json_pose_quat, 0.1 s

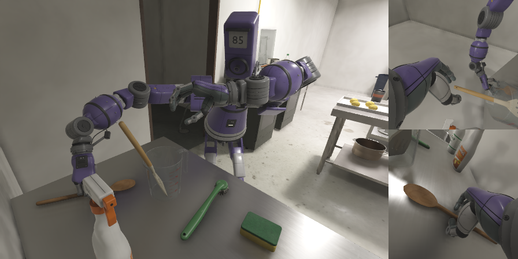R 571 -557 2, 0 1 -100, 95 32 0, 14, tips 18 27 107, 18 68 108, 6 43 74, -10 41 66. L 555 -263 288, 40 -70 -59, 41 71 -56, 42, tips 15 -18 124, 21 -75 126, 4 -76 125, -12 -76 122. Camera 1081 -238 500, -90 2 -45, 1 100 2
{"right": {"position": [0.571, -0.557, 0.002], "rotation": [0.002, -0.582, -0.813, -0.002], "gripper": 0.014, "thumb": [0.018, 0.027, 0.107], "index": [0.018, 0.068, 0.108], "middle": [0.006, 0.043, 0.074], "ring": [-0.010, 0.041, 0.066]}, "left": {"position": [0.555, -0.263, 0.288], "rotation": [0.277, 0.122, 0.883, -0.357], "gripper": 0.042, "thumb": [0.015, -0.018, 0.124], "index": [0.021, -0.075, 0.126], "middle": [0.004, -0.076, 0.125], "ring": [-0.012, -0.076, 0.122]}}

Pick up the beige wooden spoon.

{"right": {"position": [0.571, -0.557, -0.002], "index": [0.017, 0.068, 0.108]}, "left": {"position": [0.555, -0.263, 0.289], "thumb": [0.014, -0.019, 0.124]}}
